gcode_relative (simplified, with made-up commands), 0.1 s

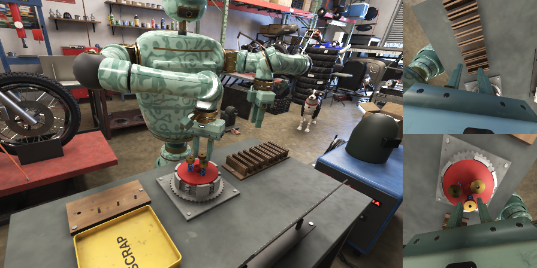R 468 -61 974, 0 0 -100, -72 -70 0, 32. L 416 171 1041, -1 1 -100, 95 -31 -1, 34. Base. Camera 951 -299 1304, -81 39 -43, 40 91 6

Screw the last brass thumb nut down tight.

T1 G91 G1 X0.3 Y-0.5 Z1.2 A0.0 B0.0 C0.0 S39.3
